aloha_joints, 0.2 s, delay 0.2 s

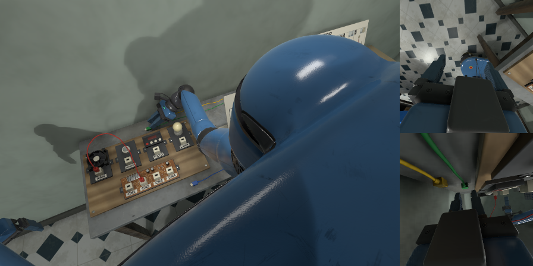R joints 30 28 55 55 -90 81, 601 -307 40, 35 74 -57, -90 43 0, 25. L joints 9 19 95 0 -114 -9, 531 287 91, 0 0 -100, 0 -100 0, 94. Torso joints 686. Base. Head -49 58. Camera 76 -52 798, 35 -40 -84, -75 -66 0
[0.157, 0.326, 1.666, 0.000, -1.992, -0.158, 1.00, 0.526, 0.484, 0.958, 0.957, -1.563, 1.418, 0.27, 0.686, 0.000, 0.000, 0.000, -0.854, 1.004]

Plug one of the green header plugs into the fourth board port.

[0.158, 0.325, 1.666, 0.000, -1.992, -0.158, 1.00, 0.491, 0.508, 0.849, 0.965, -1.487, 1.366, 0.27, 0.686, 0.000, 0.000, 0.000, -0.853, 1.004]
